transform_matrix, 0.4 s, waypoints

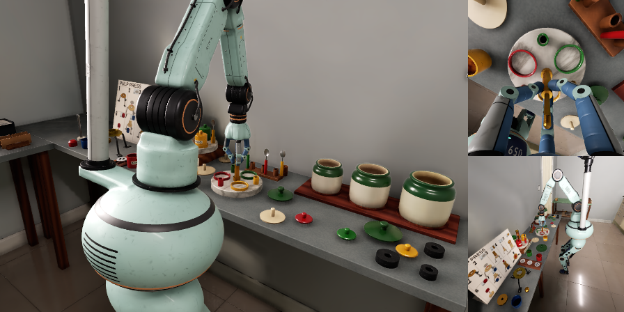R 378 80 864, 0 0 -100, 16 -99 0, 11, tips 0 -12 146, 13 5 145, -10 10 145. Base. Camera -565 -564 1322, 77 53 -36, 58 -82 2
matrix: 0.988 0.158 -0.003 0.378 0.158 -0.988 0.001 0.080 -0.003 -0.001 -1.000 0.864; gripper: 0.011; thumb: 0.000 -0.012 0.146; index: 0.013 0.005 0.145; middle: -0.010 0.010 0.145
base: 0.000 0.000 0.000

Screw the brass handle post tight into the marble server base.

matrix: 0.987 0.161 -0.009 0.378 0.161 -0.987 0.000 0.080 -0.008 -0.002 -1.000 0.864; gripper: 0.022; thumb: 0.001 0.013 0.130; index: -0.022 -0.003 0.121; middle: 0.012 -0.020 0.120
